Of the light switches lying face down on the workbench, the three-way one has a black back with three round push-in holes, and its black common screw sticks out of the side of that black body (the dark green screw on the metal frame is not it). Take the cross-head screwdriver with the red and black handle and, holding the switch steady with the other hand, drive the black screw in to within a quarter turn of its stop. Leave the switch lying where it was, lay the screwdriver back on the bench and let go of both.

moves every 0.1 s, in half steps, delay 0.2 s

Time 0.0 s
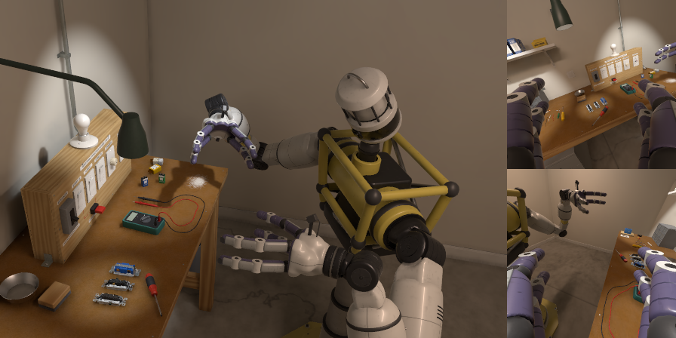C532 R488749671515521403402487482202t529383735i529616735m471616735r471384735e533823801 L510722518410508542542529586201t529617735i529383734m471383734r471617734e624819445

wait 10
R500496500 L500496500e513488492
R500482500e496492488 L500482500e532462481
R500466500e494480481 L501466498e544438474
R500454500e491466484 L503454499e542426473
R500446500e486458485 L503444499e535420473
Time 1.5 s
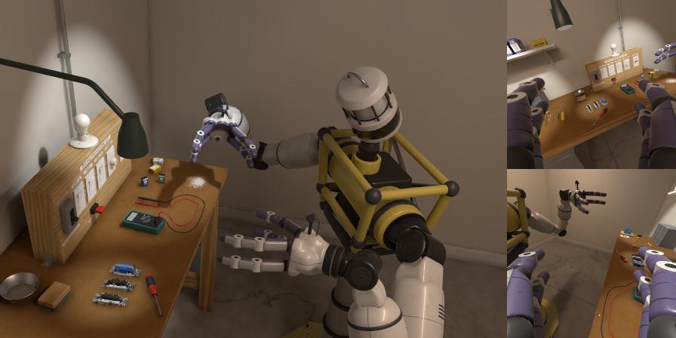C532 R488746671515520403402487483202t529383735i529616735m471616735r471384735e532821799 L509719518409509542542529586201t529617735i529383734m471383734r471617734e629812441

R500452500e491460489 L500450500e527432482
R500460500e496464492 L500460500e524446490
R500464500e500468493 L500464500e522454493
R501462498e498466492 L501460498e522452493
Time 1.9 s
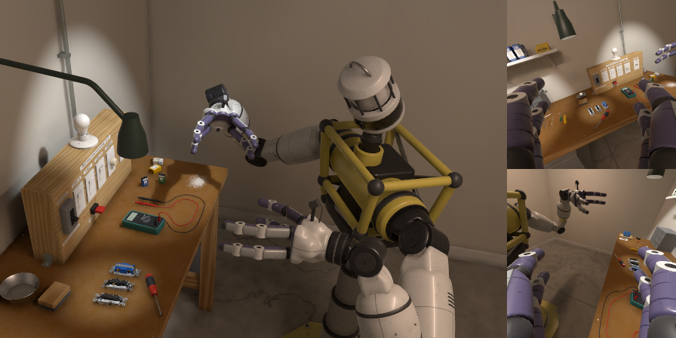C532 R488736671515521403402487483202t529383735i529616735m471616735r471384735e530812797 L510708518409509542542529586201t529617735i529383734m471383734r471617734e636796437

R501458498e497464491 L501458498e523446491
R500464500e501468491 L501466498e527448492
R500478500e506478492 L500478500e528462498
Re505494493 Le520482499
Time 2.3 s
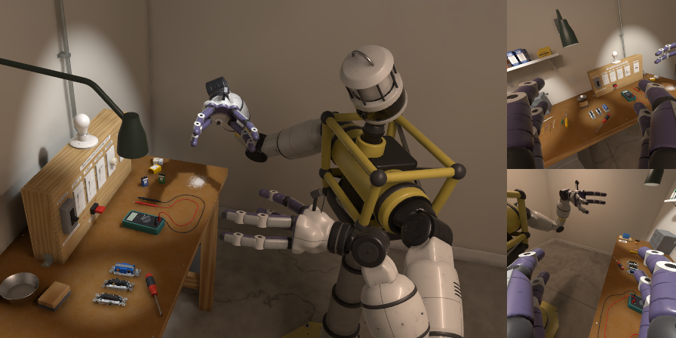C532 R488727671515521403402487483202t529383735i529616735m471616735r471384735e530805795 L510700518409509542542529586201t529617735i529383734m471383734r471617734e641784435

hold
hold
hold
hold
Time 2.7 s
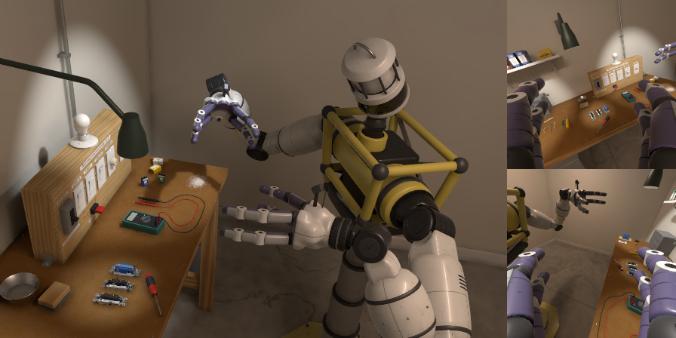C532 R488726671515521403402487483202t529383735i529616735m471616735r471384735e530804794 L509698518410509542542529586201t529617735i529383734m471383734r471617734e643782434

R497504501503506492500t500511500i500490500m500490500r500510500 L492506504497498498500t500489500i500511500m500511500r500489500
R494510498509512484500t500512500i500488500m500488500r500512500 L484516509495496494500t500488500i500512500m500512500r500488500
R491514499513520475500t500511500i500489500m500489500r500511500 L475522515491492492500t500489500i500511500m500511500r500489500
R489516498514526466500t500507499i500490499m500490499r500510499 L468530515488490489500t500493500i500511500m500511500r500489500e471454485
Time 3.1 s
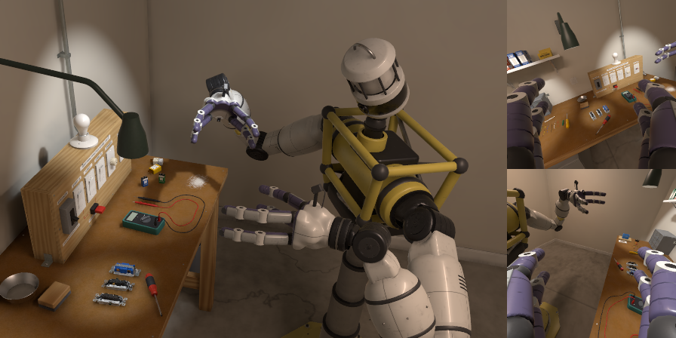C532 R487726670513522403401492485195t529390735i529611735m471611735r471389735e531802797 L508699519409510541542530586195t529610735i529390735m471390735r471610735e642779433

R488516499514530461500t500505500i500489500m500489500r500511500 L462536517486492485500t500495500i500511500m500511500r500489500e440466495
R486516500515534457500t500505500i500489500m500489500r500511500 L456542521485492483500t500495500i500511500m500511500r500489500e422470500
R486516500514536454500t500506500i500488500m500488500r500512500 L453542523484494482500t500494500i500511500m500511500r500489500e418468502
R487516501513536453500t500508500i500489500m500489500r500511500 L455540523484494482500t500492500i500511500m500511500r500489500e414468509
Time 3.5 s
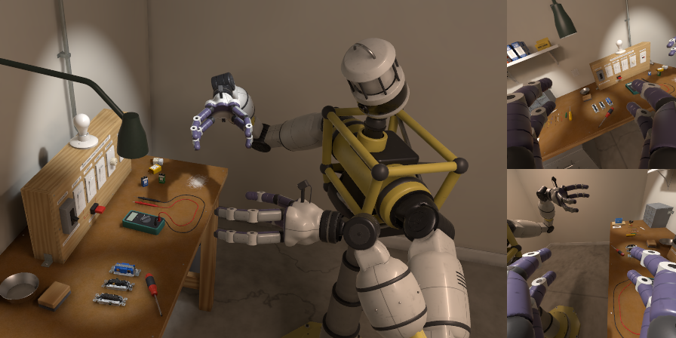C532 R485730670501531405402520505171t529400735i529596735m471596735r471404735e535792808 L501707522408522533539534585170t529600735i529404735m471404735r471596735e631771432

R487514501510536454500t500508500i500489500m500489500r500511500 L454540522484496482500t500492500i500511500m500511500r500489500
R487514501509536455500t500509500i500488500m500488500r500512500 L454540522485498483500t500492500i500511500m500511500r500489500
R487514501507536454500t500509500i500488500m500488500r500512500 L451540522485498483500t500492500i500511500m500511500r500489500
R488512499507536454500t500509500i500488500m500488500r500512500 L452540521485498483500t500491500i500512500m500512500r500488500
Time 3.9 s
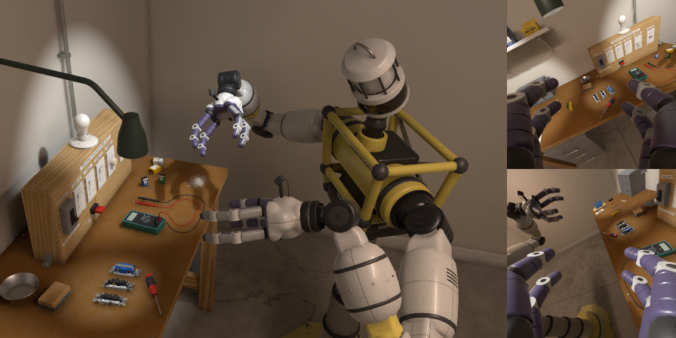C532 R481734669490542410421552533148t529409735i529583735m471583735r471417735e536778818 L491717527411537526541539582148t529591735i529417735m471417735r471583735e613766435

R487514498506536456500t500509500i500488500m500488500r500512500 L453540523485500483500t500491500i500512500m500512500r500488500
R487512498504538455500t500509500i500488500m500488500r500512500 L451542522485500483500t500490500i500512500m500512500r500488500
R488514499503540456500t500510500i500488500m500488500r500512500 L451542522485500483500t500490500i500512500m500512500r500488500
R487514501503540456500t500510500i500488500m500488500r500512500 L453540523486500481500t500490500i500512500m500512500r500488500
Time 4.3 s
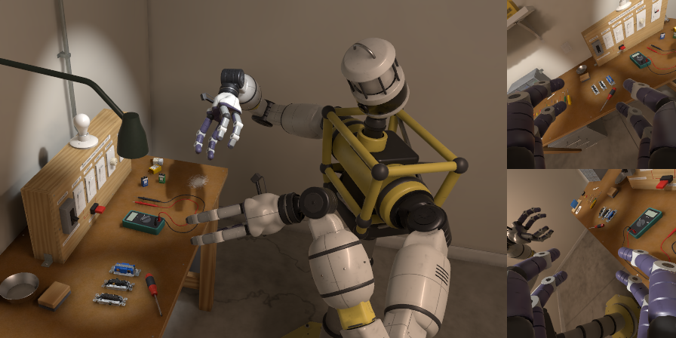C532 R478738669483552416456572554122t529421735i529568735m471568735r471432735e534767821 L480726531416551520545543578123t529580735i529431735m471431735r471569735e597762441

R487514498503540456500t500511500i500488500m500488500r500512500 L451540522486502481500t500491500i500512500m500512500r500488500
R486514495502540458500t500511500i500488497m500488497r500512497 L449540521488502482500t500489500i500512500m500512500r500488500
R489514495502542458500t500512500i500488489m500488489r500512489 L452542521487502484500t500488500i500512500m500512500r500488500
R489516495502544458500t500512500i500489484m500489484r500511484 L453542523485502483500t500488500i500512500m500512500r500488500
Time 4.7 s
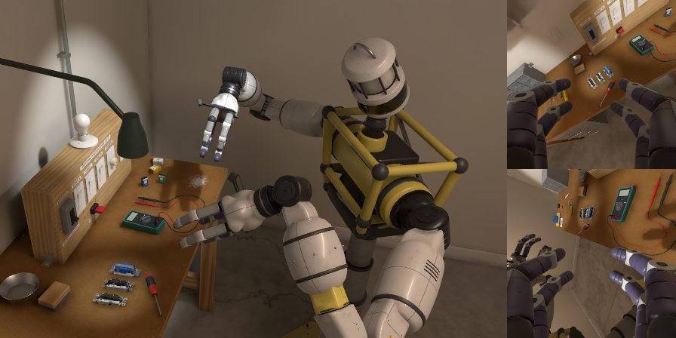C532 R475742669478561424501578562094t529434735i529554735m471554735r471446735e529761819 L470736536424564515552545572096t529567735i529445735m471445735r471555735e582757448

R488516497503542461500t500512500i500488480m500488480r500512480 L453540523486502481500t500488500i500512500m500512500r500488500
R486518495502544462500t500512491i500491486m500491486r500509486 L450542524486504481500t500488500i500513500m500513500r500487500e438486548
R487518494502546462500t500512483i500497492m500497492r500503492 L449542521486504481500t500487500i500506500m500506500r500494500
R490518493503544463500t500512479i500498498m500498498r500502498 L452544521489504480500t500487500i500506500m500506500r500494500
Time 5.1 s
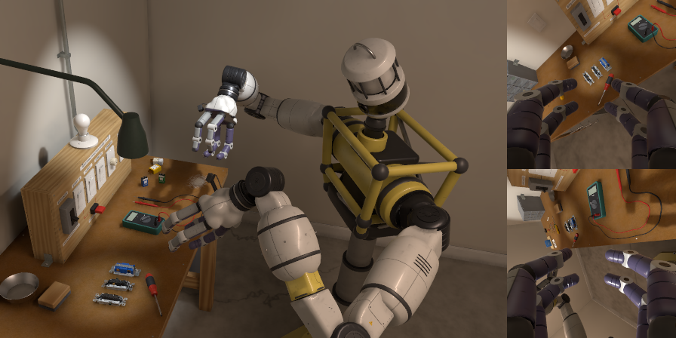C532 R472746668476570432547570555062t529449735i529537715m471537715r471463715e522757814 L460746540435575509560544566067t529552735i529460735m471460735r471540735e569753458

R488518492503544463500t500511484 L453542523489504480500t500487500i500504500m500504500r500496500
R488520492503548463500t500509499i500492497m500492497r500508497 L451544522487506479500t500497499i500506499m500506499r500494499e451468547
R487522491505548465500t500496508i500499500m500499500r500501500 L451544522489506478500t500489496i500519494m500519494r500481494e451450547
R490520490505548467500t500499500 L454544522489506478500t500494498i500507498m500507498r500493498e456438543
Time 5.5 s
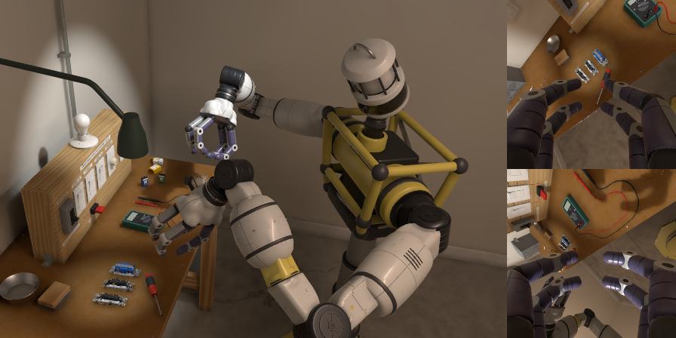C532 R469750667475578442580550532043t529465712i529534711m471534711r471466711e514755806 L450756545449586504570539560043t529536735i529467735m471467735r471533735e557747469

R490522490506548470500t500501493 L456544518492506480500t500486497i500514495m500514495r500486495e465460541
R490520490506550470500 L456542518496508485500t500503502i500493503m500493503r500507503
R489522488509550470500 L454548517497510486500t500504502i500489503m500489503r500511503
R486526488509550472500e466472457 L457554517499512484500
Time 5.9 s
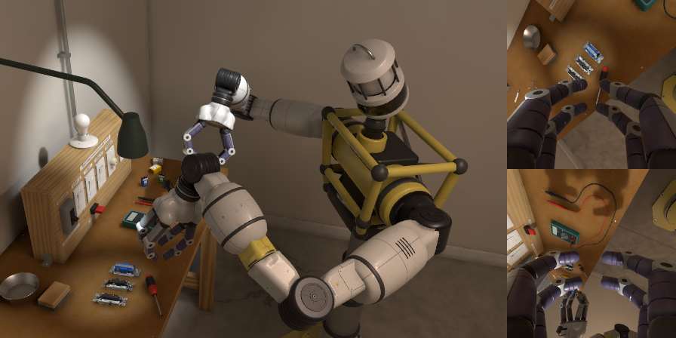C532 R467755666477586454597526498041t529466712i529533711m471533711r471467711e505752797 L440766549466594499579529553019t529525732i529481731m471481731r471519731e547738480

R486526488511550473500e471454468 L460552516498512482500t500502501
R488522489511550473500e475438473 L465548515499510480500
R488522489511552476500e475432469 L472544512499510477500
R486524488513554477500e479424471 L477542509497508479500e468478565
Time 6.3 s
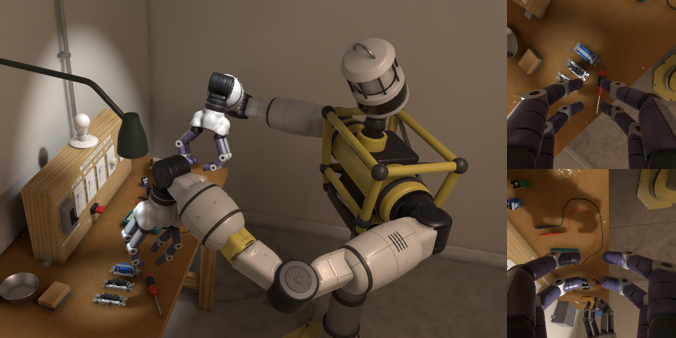C532 R464762664482593469592505462040t529467710i529533711m471533711r471467711e498743788 L432777553482598500588516545037t529532734i529469734m471469734r471531734e539736494

R486526488515552479500e479426464 L485538507497506483500e480474547
R485522490516550480500e480424462 L493530503498504489500e487484530
R485522490517546482500e484424460 L497526501
R484520491516540484500e487428459 L497526501
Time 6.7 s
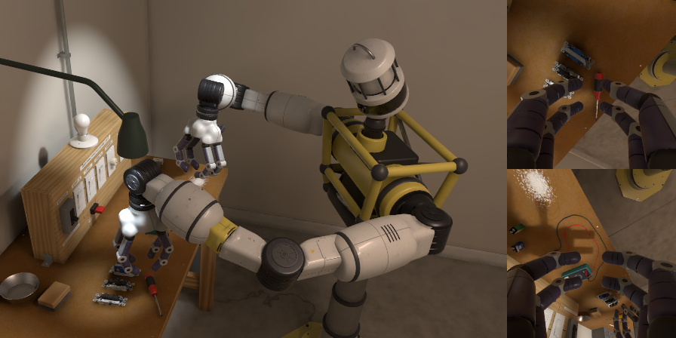C532 R461768662490598485569496427040t529467710i529533711m471533711r471467711e493727780 L429786554499600500592500540038t529532734i529468734m471468734r471532734e533731508

R487516494512530489500e493442471 L498520499501500503500
R492510497509520494500e494466477 L500510500
R497506501504510498500 L502506501
R498500499 L499502502
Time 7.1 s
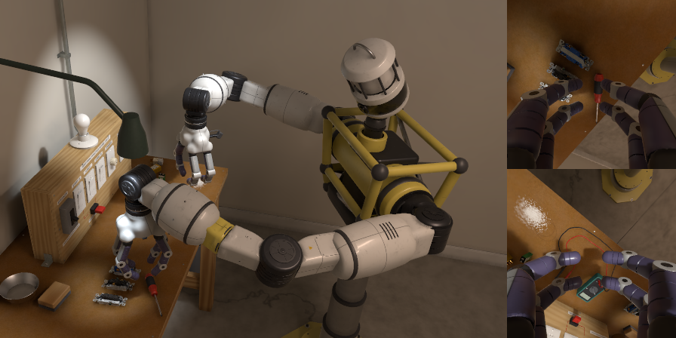C532 R459772662500600499545499411040t529467710i529533711m471533711r471467711e491715772 L429791554501600500592499539038t529532734i529468734m471468734r471532734e533733507

hold
hold
R500500500500500500500 L507510500
L516524501
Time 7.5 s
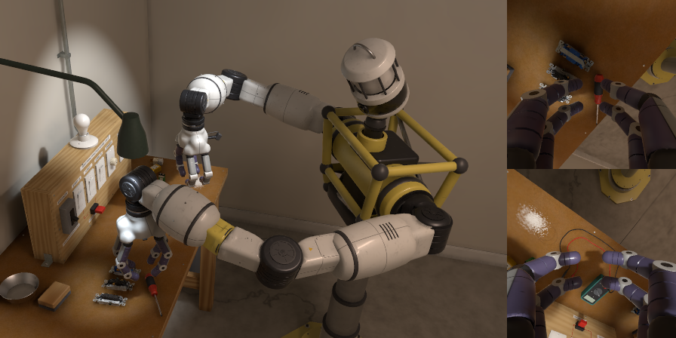C532 R459772662500600500542500409040t529467710i529533711m471533711r471467711e491715772 L429791554500600500592500539038t529532734i529468734m471468734r471532734e533734507

L524538500
L527544499500498500500
L522546500
L510544500
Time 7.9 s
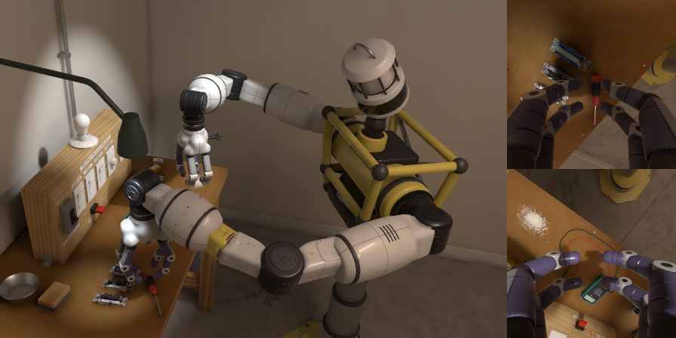C532 R458772662500600500542500409040t529467710i529533711m471533711r471467711e491715772 L433797554499600499592501540038t529532734i529468734m471468734r471532734e536739501

R498500499 L502540501
L500532500
L500522500
L500514500
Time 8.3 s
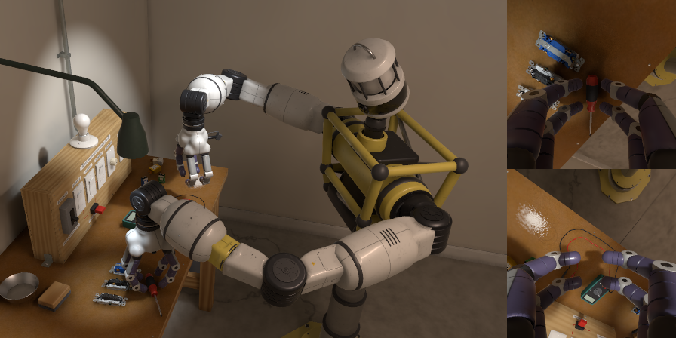C532 R458772661500600500542500409040t529467710i529533711m471533711r471467711e491715772 L434806554500600500592501540038t529532734i529468734m471468734r471532734e537744500

hold
hold
Lt500495500i500504500m500504500r500496500
L500504500
hold
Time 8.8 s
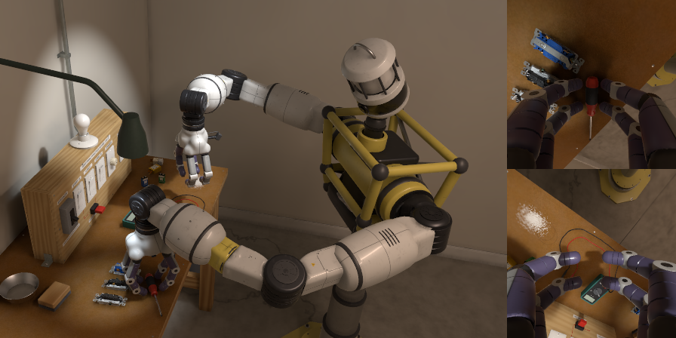C532 R458772661500600500542500409040t529467710i529533711m471533711r471467711e491715772 L435808554500600500592500540038t529532734i529468734m471468734r471532734e537744500

L500502500t500495500i500504500m500504500r500496500
Li500504500m500504500r500496500
R500500500 Lt500495500i500504500m500504500
Lt500501500i500499500m500504500r500496500
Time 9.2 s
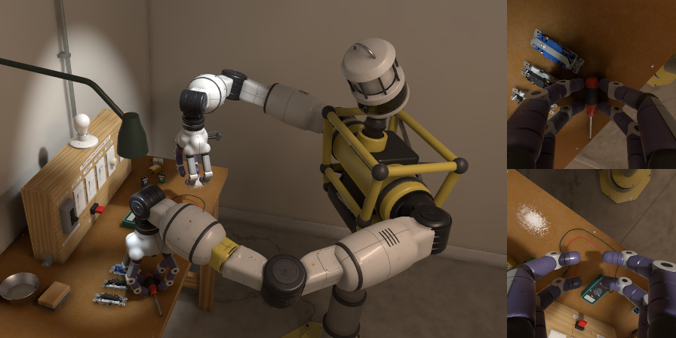C532 R458772661500600500542500409040t529467710i529533711m471533711r471467711e491715772 L435808555500600500592500540027t529526734i529473734m471473734r471527734e537744500

Lt500501500m500504501r500496501
Lm500499500r500501500
Lt500488496i500516495m500514495r500486495
Lt500477491i500532488m500529487r500471487
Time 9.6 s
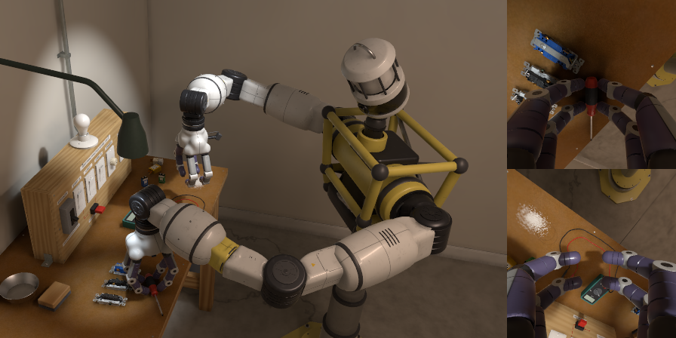C532 R458772661500600500542500409040t529467710i529533711m471533711r471467711e491715772 L435808555500600500592500540028t529526735i529472734m471476735r471524735e537744500

L500498500t500470486i500542480m500541479r500459479
L500490500m500538481r500462481
L500484500t499471487m500534483r500466483
L500482500t500477490i500533484m500529486r500471486
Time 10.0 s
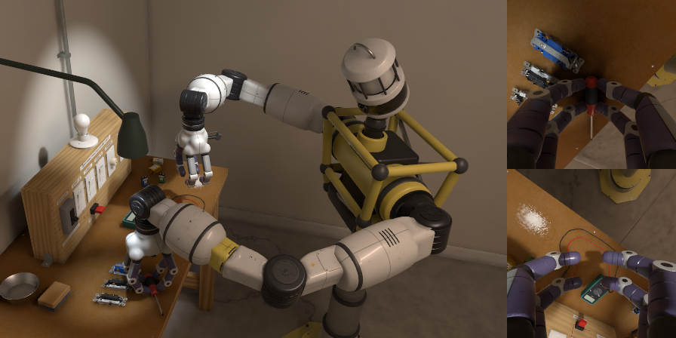C532 R458772661500600500542500409040t529467710i529533711m471533711r471467711e491715772 L435807554500600500592500540017t530521733i529478733m471482732r471517731e537744499

L500478500m500528486r500472486
L500464500t500479490i500534483
L500462500t500484493i500525488m500526487r500475488
L500460500i500526488m500527487r500474487
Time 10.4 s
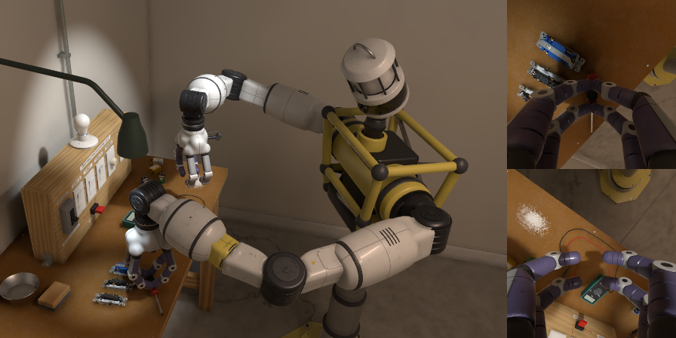C532 R458772662500600500542500409040t529467710i529533711m471533711r471467711e491715772 L435802554500600500592500540000t530510729i529490728m471490729r471509728e537741500

L500466500t500507506i500493506m500494506r500507506
L500472500t500506505i500494506r500506506
L500480500t500503504i500496505m500496505r500504505
L500490500t500498501i500501501m500502501r500499501
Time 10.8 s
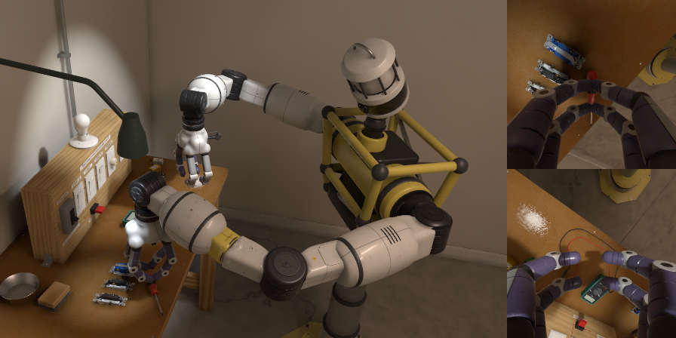C532 R458772661500600500542500409040t529467710i529533711m471533711r471467711e491715772 L435794554500600500592500540000t530512732i529489731m471489732r471512732e536736500

Lt500496500i500505500m500505500r500495500
Lt500495500i500505500m500505500r500495500
L501502503t500512500i500488500m500488500r500511500
L499504509t500519500i500480500m500480500r500520500
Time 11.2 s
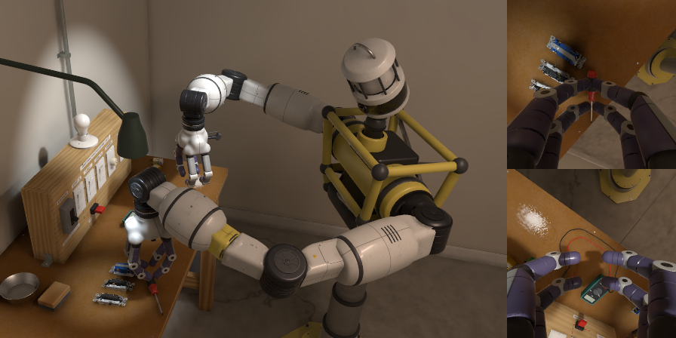C532 R458772661500600500542500409040t529467710i529533711m471533711r471467711e491715772 L435792554500600500592500540000t530512735i529488735m471488735r471512735e536736500

L498508511t500519500
L498512506
L499514502i500496500
L500516500
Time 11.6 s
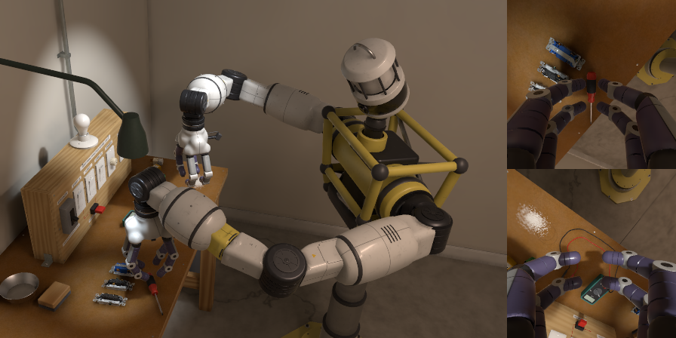C532 R458772662500600500542500409040t529467710i529533711m471533711r471467711e491715772 L434793556500600500592500540034t530530735i529470735m471471735r471530735e535736502

L500518500
L500522500
L500526500
L500530500
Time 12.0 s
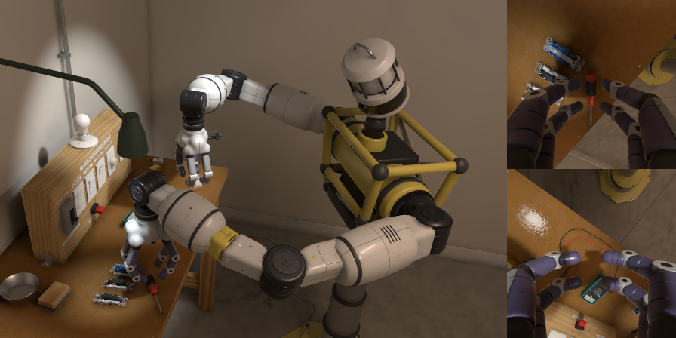C532 R458772661500600500542500409040t529467710i529533711m471533711r471467711e491715772 L434797556500600500592500540038t530532735i529468735m471469735r471532735e536738501

L500530500
L500530500
L500528500
L500524500
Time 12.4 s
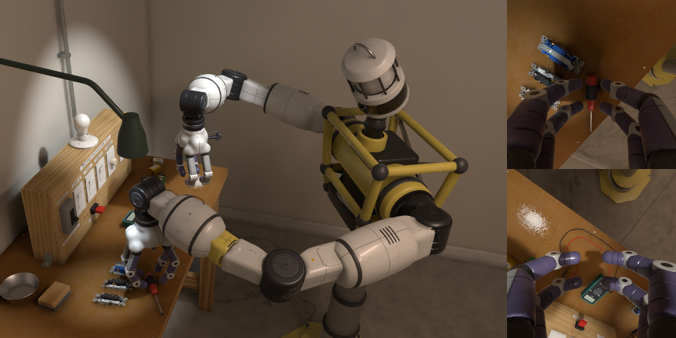C532 R458772661500600500542500409040t529467710i529533711m471533711r471467711e491715772 L434803556500600500592500540038t530532735i529468735m471469735r471532735e536742501

L500518500
L500512500
L500508500
hold
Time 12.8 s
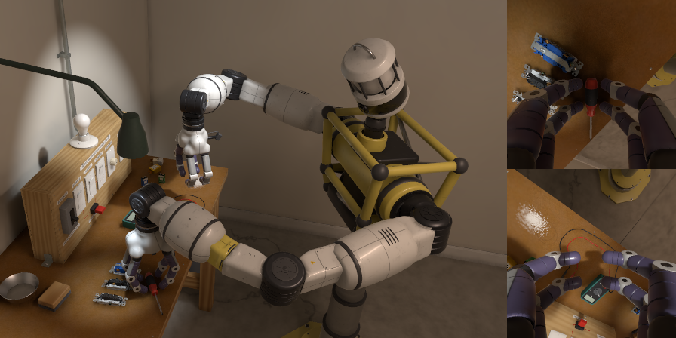C532 R458772661500600500542500409040t529467710i529533711m471533711r471467711e491715772 L434808556500600500592500540038t530532735i529468735m471469735r471532735e536743501

Lm500499500
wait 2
Lt500495500i500505500m500505500r500495500
hold
Lt500494500i500505500m500505500r500495500
Lt500495500i500505500m500505500r500495500
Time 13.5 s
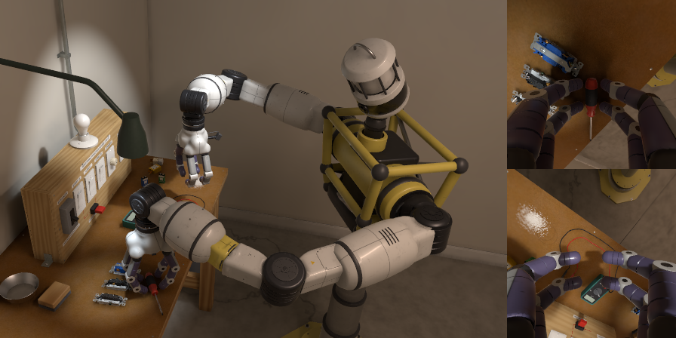C532 R458772662500600500542500409040t529467710i529533711m471533711r471467711e491715772 L434808556500600500592500540031t530528735i529471735m471471735r471529735e536743501

Lt500495500i500505500m500505500r500495500
Lt500498500i500501500m500505500r500495500
Lt500495498i500506498m500506498r500495498
Lt500484493i500522491m500521491r500479491
Lt500474488i500537483m500536483r500464483
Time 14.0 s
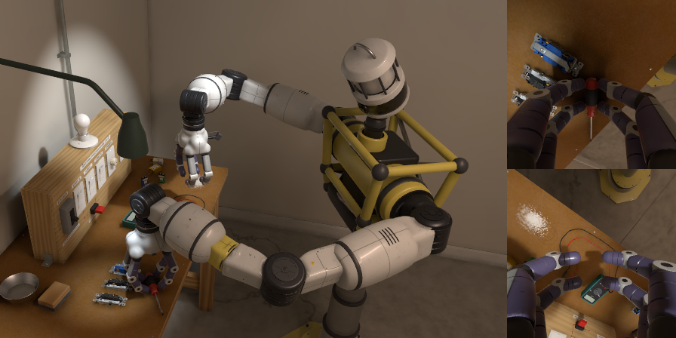C532 R458772661500600500542500409040t529467710i529533711m471533711r471467711e491715772 L434808556500600500592500540026t530525735i529474735m471475735r471526735e536743501

Lt500471486i500543479m500541479r500459480
Lt500472487m500541480r500460481
hold
hold
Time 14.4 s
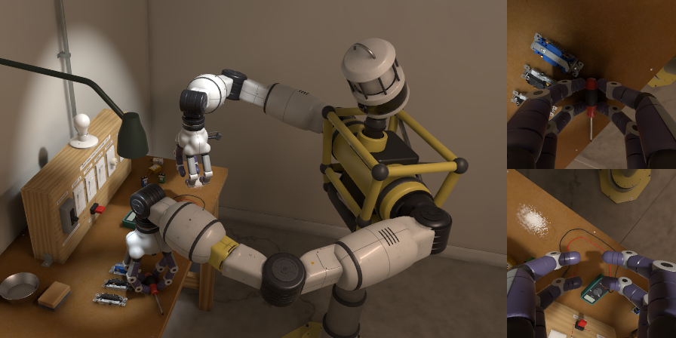C532 R458772661500600500542500409040t529467710i529533711m471533711r471467711e491715772 L434808556499600500592501540021t530523734i529475734m471477734r471523733e537744500

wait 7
L501502498
L501496498
L500490500
L501484503t500477490i500535484m500534485r500467485
L504478512500506500500t500481492i500530487m500528488r500473488
L507474524500512500500
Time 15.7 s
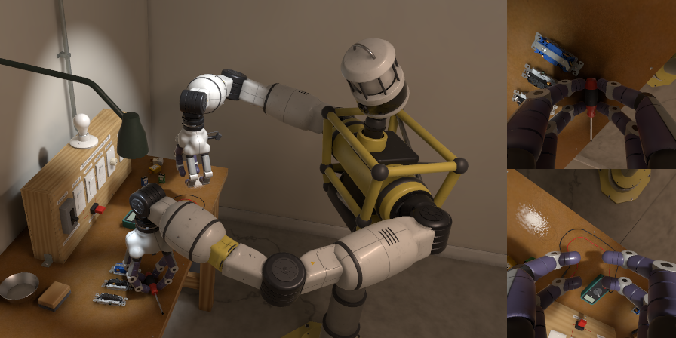C532 R458772661500600500542500409040t529467710i529533711m471533711r471467711e491715772 L434806556500600500592500540021t530523734i529475734m471477734r471523733e537743500

L511476537498518499500t500478491i500534485m500533486r500468486
L515478549498522499500t500475489i500538482m500537483r500464483
L518484558501526498500t500472488i500542480m500540481r500461481
L519488561501528498500m500540480
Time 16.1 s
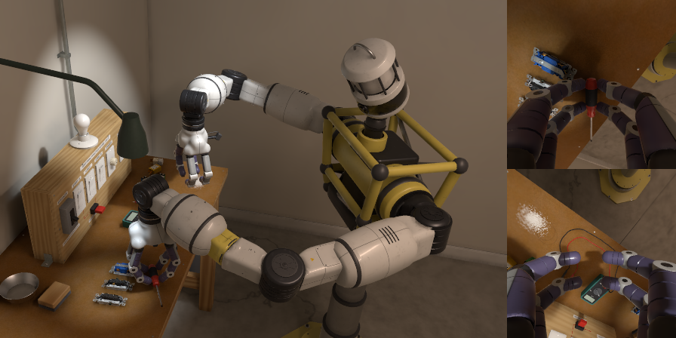C532 R458772661500600500542500409040t529467710i529533711m471533711r471467711e491715772 L437801564500600500596500528022t530523734i529475734m471477734r471523733e535740503

L520494562500530500500
L519496564500530500500e489504527
L519500564501528498500e492500526
L519504564501530498500e491482523
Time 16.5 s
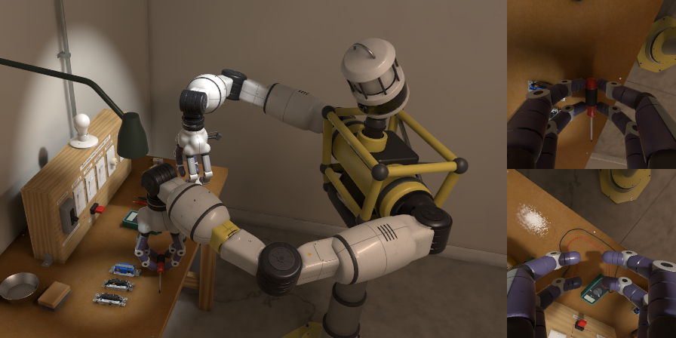C532 R458772661500600500542500409040t529467710i529533711m471533711r471467711e491715772 L441800578499600500600501505021t530523734i529475734m471477734r471523733e533740507

L519504564501530498500e493478522
L522508563501528498500
L517510557501526498500
L515512552501524498500
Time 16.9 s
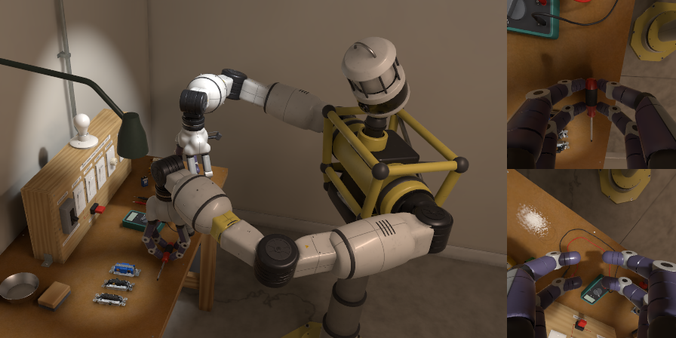C532 R458772662500600500542500409040t529467710i529533711m471533711r471467711e491715772 L446801592500600499598500483021t530523734i529475734m471477734r471523733e531737513

L512516540501518498500
L510520528502512501500
L504522512502506501500
L502518504
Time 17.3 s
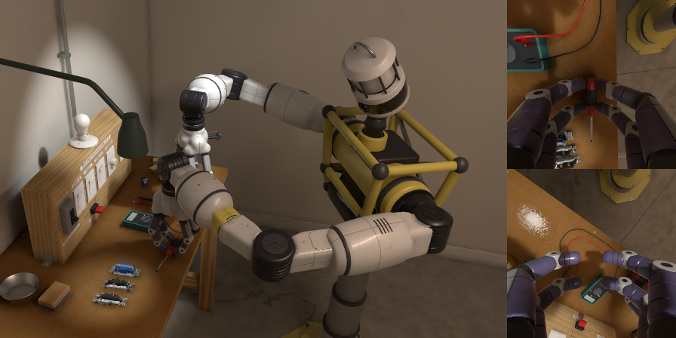C532 R458772662500600500542500409040t529467710i529533711m471533711r471467711e491715772 L449805601500600499595500468021t530523734i529475734m471477734r471523733e530738518

L500514500
L500510500
L500506500
hold
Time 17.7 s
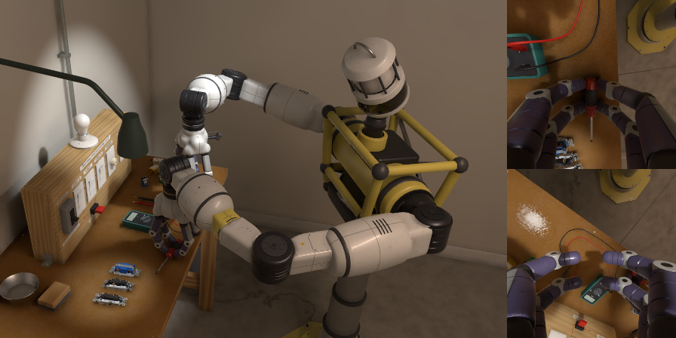C532 R458772661500600500542500409040t529467710i529533711m471533711r471467711e491715772 L449808602500600500595500467021t530523734i529475734m471477734r471523733e530740518

hold
Lt500486495i500522492m500521492r500479492
Lt500499500i500501500m500501500r500499500
Lt500502500i500498500m500498500r500502500
Lt500504500i500496500m500496500r500504500
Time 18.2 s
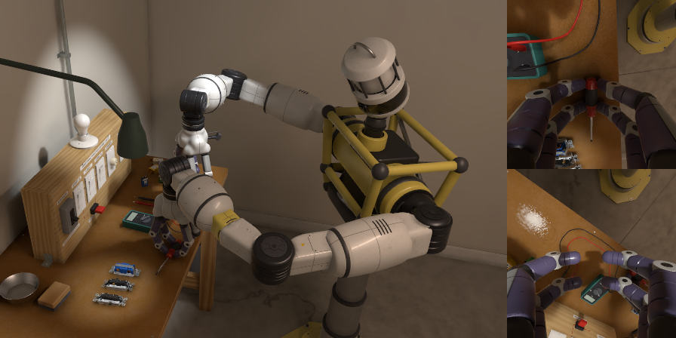C532 R458772661500600500542500409040t529467710i529533711m471533711r471467711e491715772 L449808602500600500595500467023t530524734i529475734m471476734r471524734e530740518

hold
hold
hold
hold
Li500498500
